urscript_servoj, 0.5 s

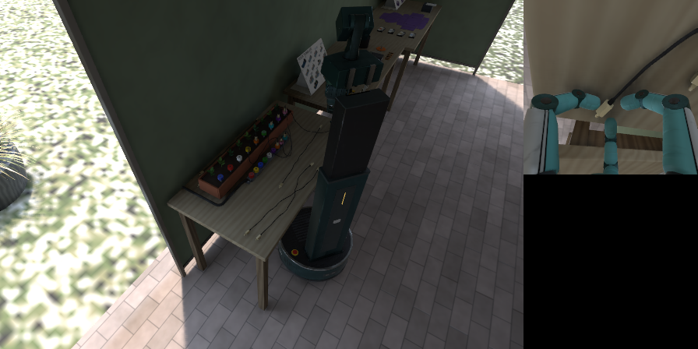R joints 35 37 42 -30 -89 -59, 464 -315 826, 19 -1 -98, 85 50 16, 33, tips 0 -26 136, 21 12 136, -21 12 136. Torso joints 762. Base. Camera -1005 710 2154, 65 -20 -73, -31 -95 -1
servoj([0.6055, 0.6536, 0.7303, -0.5228, -1.5483, -1.0329])
rq_move(198)
set_thumb([0.000, -0.026, 0.136])
set_index([0.021, 0.012, 0.136])
set_middle([-0.021, 0.012, 0.136])
set_torso([0.762])
set_base([0.000, 0.000, 0.0000])

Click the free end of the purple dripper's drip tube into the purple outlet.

servoj([0.6855, 0.5593, 1.1004, -0.3609, -1.6889, -1.1969])
